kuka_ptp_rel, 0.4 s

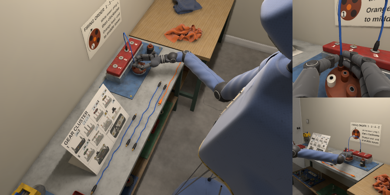R joints 23 8 18 59 -67 -7 85, 950 -206 887, 66 73 -17, 74 -67 -3, 8, tips 0 -17 176, 15 11 178, -15 15 178. Torso joints 922. Base. Camera 2 592 2148, 43 -41 -80, -69 -72 -1

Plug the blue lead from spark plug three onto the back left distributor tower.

PTP_REL {A1 0.04, A2 0.04, A3 -0.03, A4 -0.19, A5 0.02, A6 0.08, A7 -0.10}
GRIP(23.8)
SET_thumb({thumb_x 0.0, thumb_y -18.9, thumb_z 6.2})
SET_index({index_x 0.0, index_y 16.6, index_z 4.2})
SET_middle({middle_x 0.0, middle_y 15.5, middle_z 4.1})
